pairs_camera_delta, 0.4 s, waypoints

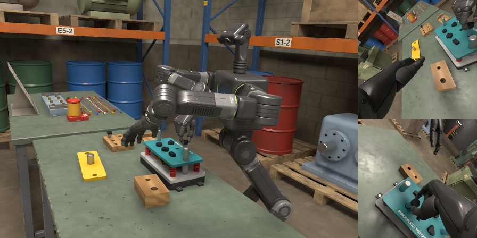R 28 91 1251, -5 96 27, -70 16 -69, 11, tips 16 29 124, 16 65 125, 6 45 63, -10 43 56, -22 41 51. L -105 107 978, -5 96 27, 64 24 -73, 23, tips 69 -88 86, 31 -122 114, 6 -130 121, -20 -123 115, -44 -104 100. Base. Camera 589, 5 -96 -27

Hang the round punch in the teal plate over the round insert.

R: position x=+0 y=+4 z=+1 rotation rx=-0.1 ry=+0.0 rz=+0.1 grip=-11 thumb thumb_x=+0 thumb_y=+14 thumb_z=-4 index index_x=+2 index_y=-12 index_z=-4 middle middle_x=+0 middle_y=+0 middle_z=+0 ring ring_x=+0 ring_y=-1 ring_z=+0 little little_x=+1 little_y=-1 little_z=+1 | L: position x=+0 y=+1 z=+0 rotation rx=-0.3 ry=+0.2 rz=+0.1 grip=-1 thumb thumb_x=+0 thumb_y=+0 thumb_z=+0 index index_x=+0 index_y=+0 index_z=+1 ring ring_x=+0 ring_y=+1 ring_z=+0 little little_x=+0 little_y=+0 little_z=+0 | base forward=+0 left=+0 turn_left=-0.1
